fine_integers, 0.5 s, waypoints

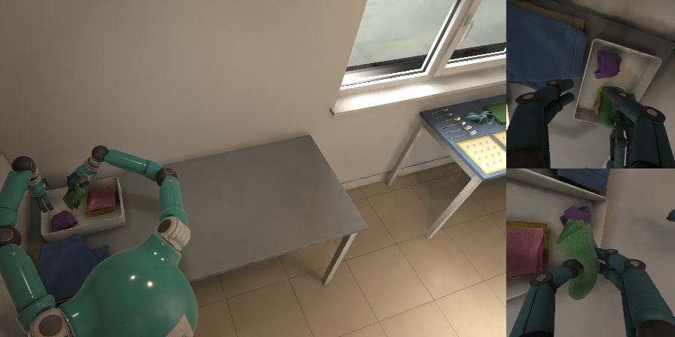R 621 -134 223, 31 59 -75, 22 72 65, 8, tips 0 -15 145, 12 10 147, -12 10 146. L 574 2 285, 0 2 -100, 96 -28 0, 48, tips 0 33 146, 12 -32 147, -12 -32 147. Base. Camera -582 118 1567, 40 -52 -76, -74 -67 7
62148,-13409,22268,4645,27108,9888,848,0,-1534,14476,1152,1036,14669,-1152,1010,14607,57443,224,28468,-25013,-18824,-220,4783,0,3288,14560,1152,-3211,14664,-1152,-3199,14674,0,0,0

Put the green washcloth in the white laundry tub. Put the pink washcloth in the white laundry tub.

70152,-9193,18660,6050,26037,9188,0,0,-185,13965,1152,-113,14198,-1152,-8,14174,57438,233,28475,-25017,-18826,-212,4774,0,3265,14558,1151,-3245,14670,-1152,-3163,14669,-3,-23,-4
